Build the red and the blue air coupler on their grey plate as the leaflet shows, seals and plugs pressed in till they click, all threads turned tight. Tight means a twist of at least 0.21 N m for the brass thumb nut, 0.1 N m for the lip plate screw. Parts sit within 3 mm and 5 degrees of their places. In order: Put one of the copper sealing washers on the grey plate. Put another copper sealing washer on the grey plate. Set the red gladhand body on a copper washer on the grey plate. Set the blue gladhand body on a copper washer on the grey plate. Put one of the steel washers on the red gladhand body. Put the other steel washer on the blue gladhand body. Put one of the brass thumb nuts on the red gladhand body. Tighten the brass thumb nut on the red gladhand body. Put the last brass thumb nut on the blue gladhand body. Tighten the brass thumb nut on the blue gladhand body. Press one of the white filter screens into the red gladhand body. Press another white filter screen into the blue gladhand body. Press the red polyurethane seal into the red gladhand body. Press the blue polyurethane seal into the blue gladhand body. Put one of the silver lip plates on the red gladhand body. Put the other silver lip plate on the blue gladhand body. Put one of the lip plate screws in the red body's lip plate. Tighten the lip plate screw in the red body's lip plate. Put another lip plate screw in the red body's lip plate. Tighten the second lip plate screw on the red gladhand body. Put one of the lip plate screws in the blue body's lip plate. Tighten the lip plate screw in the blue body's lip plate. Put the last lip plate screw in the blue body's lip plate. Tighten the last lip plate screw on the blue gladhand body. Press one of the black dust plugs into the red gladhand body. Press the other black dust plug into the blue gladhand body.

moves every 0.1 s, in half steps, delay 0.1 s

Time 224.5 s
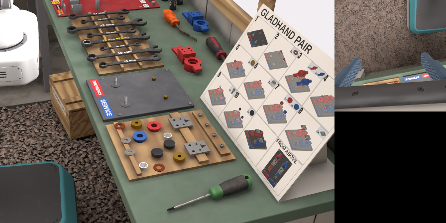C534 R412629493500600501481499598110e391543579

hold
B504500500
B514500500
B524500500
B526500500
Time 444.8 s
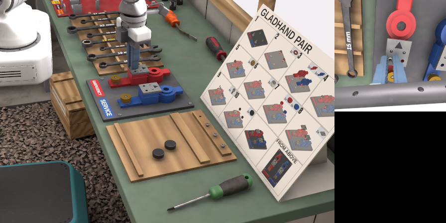C534 R486680565500600500545500411009e432549586

R500500500500588500500
R500500500500572500500
R500500500500540500500
hold
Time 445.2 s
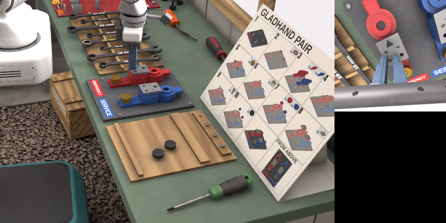C534 R486680565500600500491500400009e432549586

hold
R500500500500500500510
R500500500500500500506
hold
hold
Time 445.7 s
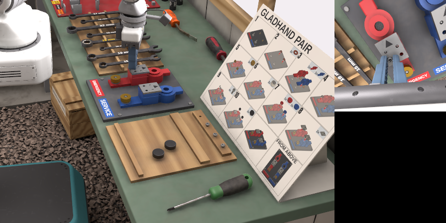C534 R486680565500600500491500400012e432549586

hold
R500494500
R500488500500498500500
R508482490500490500500
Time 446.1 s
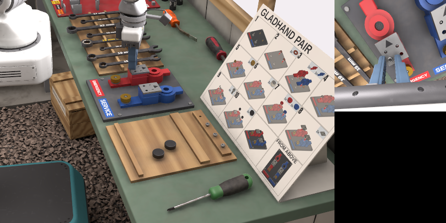C534 R486679565500600500491500400015e431548586

R518478480500478500500
R523484473500456500500
R526490470500436500503
R530496467500426500500
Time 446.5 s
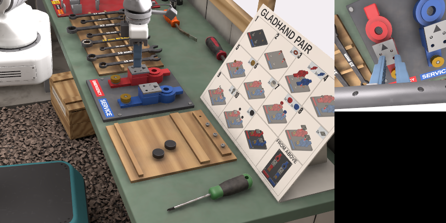C534 R491676560500600501521500402015e432549585

R533498464500424500500
R535500462498424500500
R534500460498424500500
R534500460500424500500
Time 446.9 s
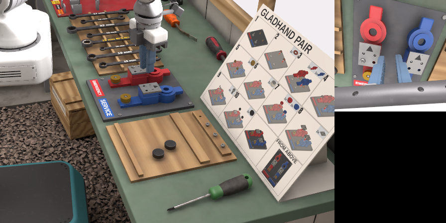C534 R498676552500600500569500428018e438552581

R536500460500424500500
R536500460500424500500
R537500462500424500500
R535500462500422500500
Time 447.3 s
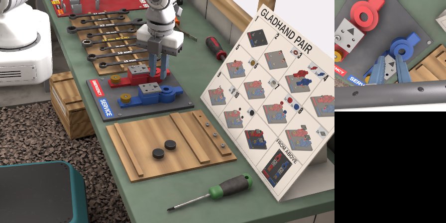C534 R505676544499600501597501475018e443556576

R534500460500422498500
R534500460500424498500
R536500460498424498500
R537500462498424500500
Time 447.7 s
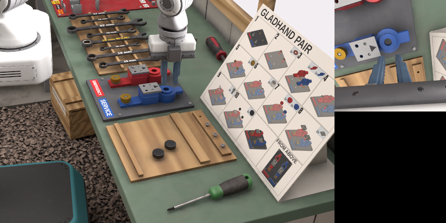C534 R513676535500600500595500530018e448561571

R537500462500424500500
R536498460500424500500
R536498460500424500500
R534500460498424500500
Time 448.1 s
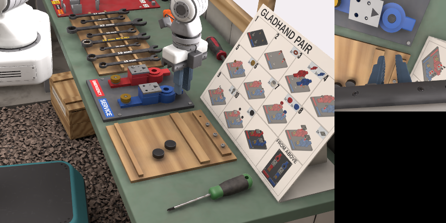C534 R521675527500600501565500576018e453567566

R534502460500422498500
R534500460500422498500
R535500462500424500500
R533502464498426500500
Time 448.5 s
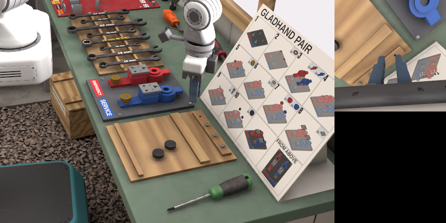C534 R528676519500600501515499599018e458573562

R530508467498426500500
R525516472500438500500
R521526475500454500500
R515536483500476498500
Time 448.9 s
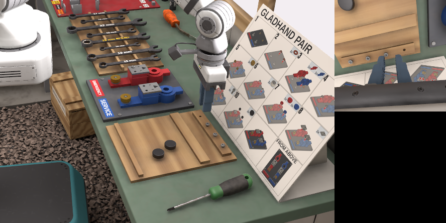C534 R534679512499600501471499596018e463581557

R509542492500492498500
R503532497
R502516500
R500502500
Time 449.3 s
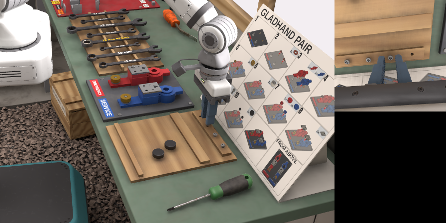C534 R535686511500600501467499595018e465585556

hold
hold
hold
R500506502
R502514502
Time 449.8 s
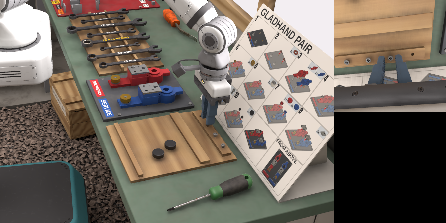C534 R535686511500600500468500595018e465585556

R502518502
R500516500
hold
hold
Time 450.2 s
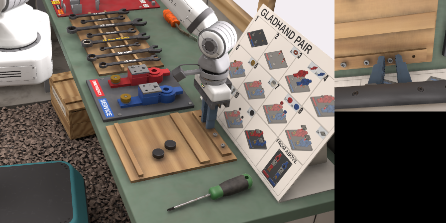C534 R535689511500600501468500595018e466586555

R500500500
R500500500500500500482
hold
hold
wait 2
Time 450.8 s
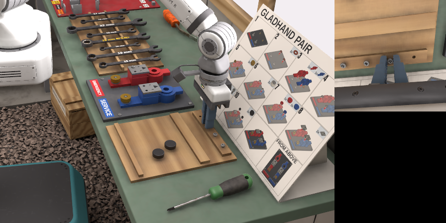C534 R535689511500600500468500595010e466586555

hold
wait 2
R500488500
R498472500
R495444505
